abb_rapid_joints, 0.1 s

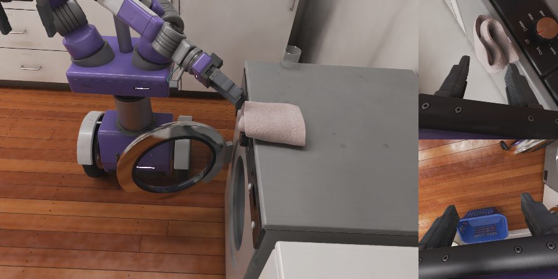R joints -31 17 -2 78 -17 95 28, 402 -88 1039, 0 0 -100, 0 100 0, 94. L joints -62 68 -101 130 -6 -9 116, 451 405 915, 50 79 -36, -64 5 -77, 55. Torso joints 20. Camera 1048 329 1383, -68 2 -73, -2 100 5
T_ROB_R: MoveAbsJ [-30.7,16.5,-2.5,77.8,-16.9,95.2,28.2], vmax, fine, tool0;
T_ROB_R: g_MoveTo 94.0;
T_ROB_L: MoveAbsJ [-62.1,67.5,-100.5,129.6,-6.1,-8.6,116.2], vmax, fine, tool0;
T_ROB_L: g_MoveTo 54.9;
Set_torso [20.4];

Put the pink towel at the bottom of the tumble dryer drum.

T_ROB_R: MoveAbsJ [-30.7,16.5,-2.5,78.0,-16.9,95.1,28.2], vmax, fine, tool0;
T_ROB_L: MoveAbsJ [-63.5,57.0,-103.5,132.5,-12.9,-12.9,110.7], vmax, fine, tool0;
Set_torso [21.4];
